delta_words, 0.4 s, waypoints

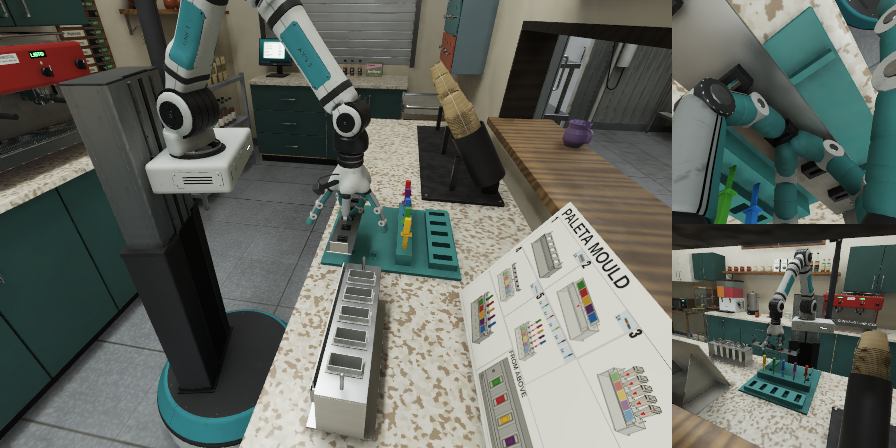R 32 435 707, 0 100 1, 19 -1 98, 11, tips 0 -13 132, 94 -30 144, 7 12 133, -7 12 132, -90 -29 145. Base. Camera 561, 0 54 84, 100 0 0

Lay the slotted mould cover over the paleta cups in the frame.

R up 21 near 101 tipaway 0 close 11t500516487i501500500m494485487r505485488l500500500 B500500500
